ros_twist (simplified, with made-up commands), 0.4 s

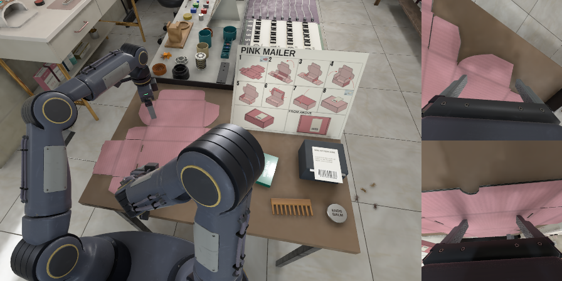R 358 31 18, 69 7 -72, -11 99 0, 110. L 630 152 24, -3 -2 -100, 90 44 -4, 110. Base. Camera 49 -205 677, 56 12 -82, 16 -99 -3

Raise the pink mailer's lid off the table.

right_twist: {linear: {x: -0.001, y: 0.000, z: -0.021}, angular: {x: 0.00, y: 0.00, z: 0.00}}
right_gripper: {position: 0.110}
left_twist: {linear: {x: -0.028, y: -0.015, z: -0.021}, angular: {x: 0.00, y: 0.00, z: 0.00}}
left_gripper: {position: 0.110}
cmd_vel: {linear: {x: 0.000, y: 0.000}, angular: {z: 0.000}}
